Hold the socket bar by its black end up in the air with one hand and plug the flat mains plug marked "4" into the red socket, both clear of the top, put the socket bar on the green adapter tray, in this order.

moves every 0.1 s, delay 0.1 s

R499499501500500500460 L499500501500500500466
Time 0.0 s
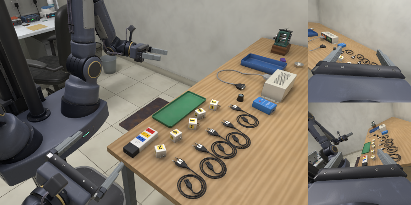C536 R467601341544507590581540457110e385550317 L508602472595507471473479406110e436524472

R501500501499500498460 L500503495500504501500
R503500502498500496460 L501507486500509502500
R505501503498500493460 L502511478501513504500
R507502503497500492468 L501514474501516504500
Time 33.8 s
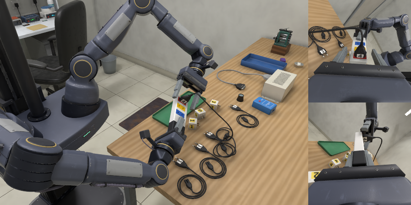C536 R519634405538493592560426470028e435596327 L524626418461548422422437501076e486551482

L494505501514511500500
L493505502513511500500
L494505502511509499500
L494505502509507499460
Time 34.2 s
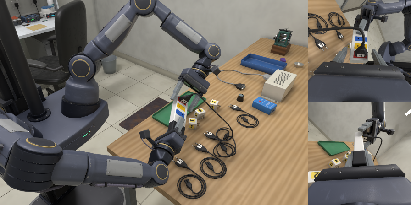C536 R519634405538493592560426470028e435596327 L522629419449561439423437501076e488551476

L496503501505504500460
L497501500502502500460
L498499500
L498498500500500500460
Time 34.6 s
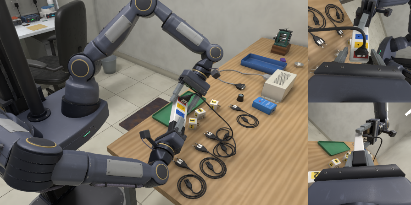C536 R519634405538493592560426470028e435596327 L521630420446565447422437501063e489551474

L499499500500500500460
L498499500500500500490
L498499500500500500490
L498498500500500500490
hold
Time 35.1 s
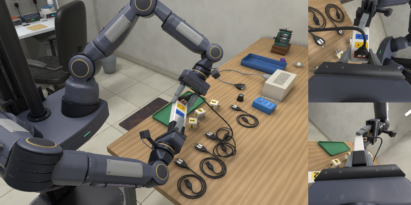C536 R519634405538493592560426470028e435596327 L521630420447566447422437500053e489551473

hold
R499499499500501500516
hold
hold
hold
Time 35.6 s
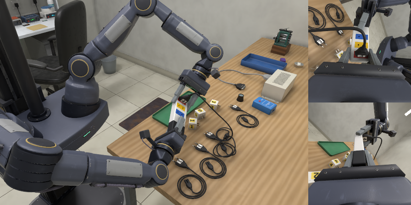C536 R519634405538493592560426469039e435596326 L521630420446566447422437500053e489551473

R497499498 L500499502
R492500487 L506498515
R488501475500500500516 L511497529499501499500
R485502470 L513501539496503497500
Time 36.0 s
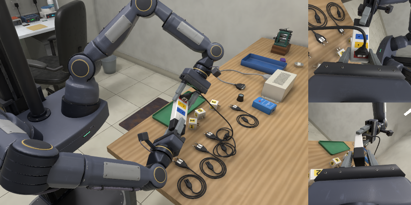C536 R518634401539493592560426469050e434595325 L523630424446566447422437501053e489551474

R485502469 L512506544494506495500
R487501473 L509510540492509492500
R489501478 L506513535491511491500e505515518
R493500488 L504514532490511490500
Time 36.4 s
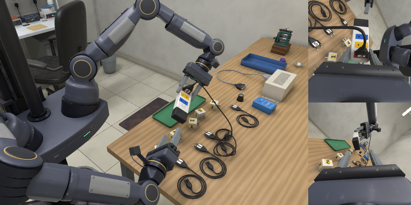C536 R512635389539493592560426469060e428594318 L528633442447565446418445515053e490555480

L503515531490511490500
L503515530490512490500
L504514529490511491500
L503514530490511491500
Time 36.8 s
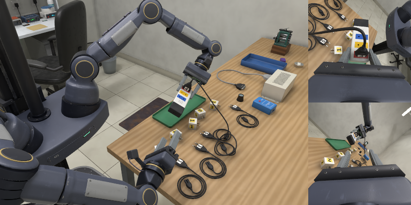C536 R511635387539493592560426469060e427594317 L530640455447565446415462536053e492561487

L503514530490511491500
L503514530491511490500
L503514529491511490500
L503517530490511490500
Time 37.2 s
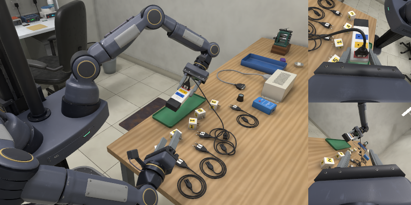C536 R511635387539493592560426469060e427594317 L531647469447565445419480555053e494569493

L503521529490511491500
L502530524492509493500
L501538517495506495500
L500538508497503497500
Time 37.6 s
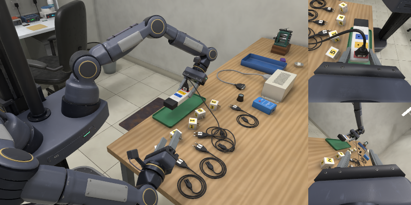C536 R511635387539493592560426469060e427594317 L533659480447564444426497567053e496580499

L499533502
R498499499 L499523500
L499516500
L499507500
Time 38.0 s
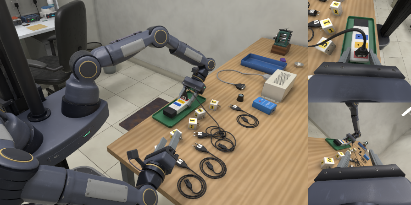C536 R511635387539493592560426469060e427594317 L533672482447564444427500569053e499592500

L498501500
hold
L498499500500500500500
hold
L499499499
L499499499500500500514
